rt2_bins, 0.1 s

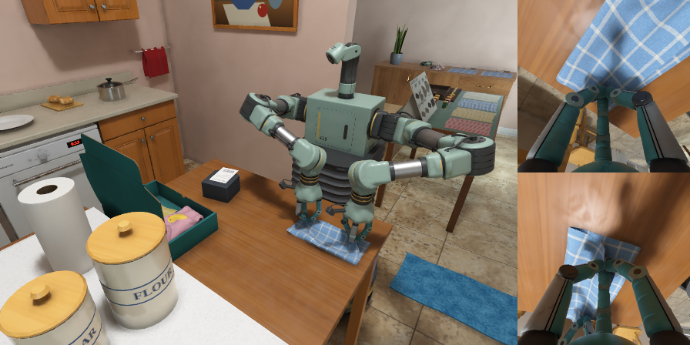R 447 80 42, 0 0 -100, -97 25 0, 1, tips 0 -8 146, 6 6 146, -9 5 146. L 448 254 40, 0 0 -100, -30 -95 0, 0, tips 0 9 145, 5 2 146, -7 -6 146. Base. Camera 1216 465 710, -69 -53 -50, -60 80 -1

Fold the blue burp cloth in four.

0 127 128 127 128 128 128 188 128 128 128 128 128 128 128 128 128 127 128 127 128 128 128 185 128 128 128 128 128 128 128 128 128 128 128 128
